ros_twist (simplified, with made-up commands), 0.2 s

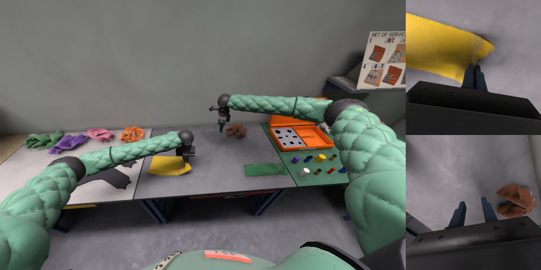R 827 -196 962, 0 0 -100, 94 -35 0, 35. L 661 56 857, 1 8 -100, -7 -99 -8, 4. Base. Head -5 44. Camera 148 -9 1580, 71 -6 -70, -9 -100 0

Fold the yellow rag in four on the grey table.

right_twist: {linear: {x: 0.000, y: 0.000, z: 0.000}, angular: {x: 0.00, y: 0.00, z: 0.00}}
right_gripper: {position: 0.035}
left_twist: {linear: {x: 0.007, y: 0.043, z: 0.070}, angular: {x: 0.00, y: 0.00, z: 0.00}}
left_gripper: {position: 0.000}
cmd_vel: {linear: {x: 0.000, y: 0.000}, angular: {z: 0.00}}
head: {pan: 0.00, tilt: 0.00}
